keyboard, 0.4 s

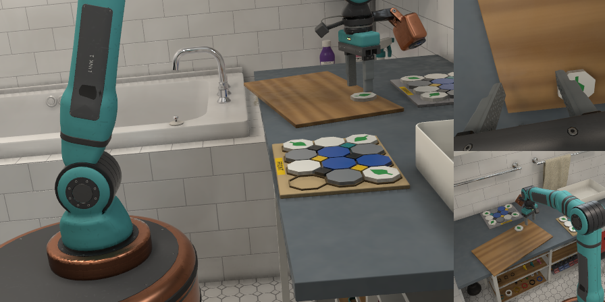R 275 348 1441, 0 100 0, -31 0 95, 65. Camera 415, -3 32 95, 100 9 0

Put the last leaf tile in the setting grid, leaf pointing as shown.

> d17 f10 w58 k1 e5
